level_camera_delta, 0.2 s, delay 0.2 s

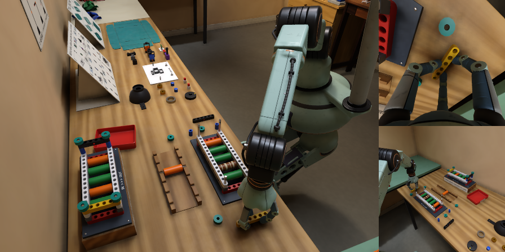R 154 667 414, 0 100 0, 32 0 -95, 29, tips 0 -9 146, 23 18 148, -23 18 148. Base. Camera 683, -2 64 77, 100 3 0

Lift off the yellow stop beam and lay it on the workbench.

R500506500499500500485t500507497i500496500m500495500 B500500500
